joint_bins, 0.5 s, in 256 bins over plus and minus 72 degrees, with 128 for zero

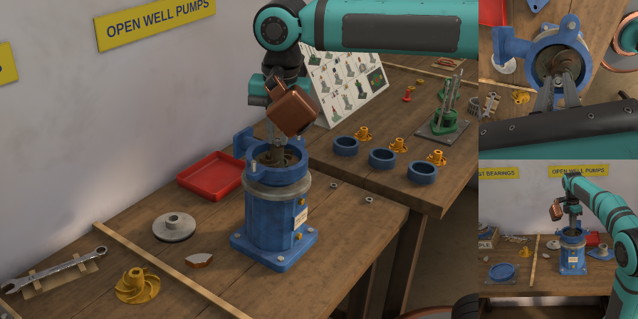R joints 6 -13 107 0 85 -100, 524 -48 1010, 0 0 -100, -100 -7 0, 16. Camera 348 779 1480, 25 -81 -53, -96 -29 -1

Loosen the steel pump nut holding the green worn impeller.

128 128 128 128 128 35 0
